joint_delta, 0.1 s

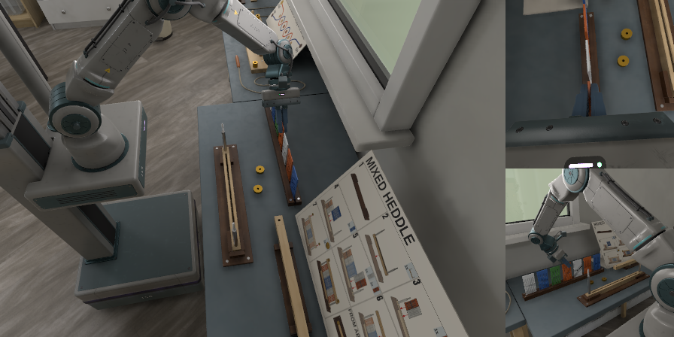R joints -11 45 1 90 -41 62 -52, 615 -16 103, -2 -58 -82, -100 3 0, 3. Torso joints 429. Camera 409 -678 790, 10 60 -79, 98 -18 -1

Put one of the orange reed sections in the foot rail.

R501492501501501504496497
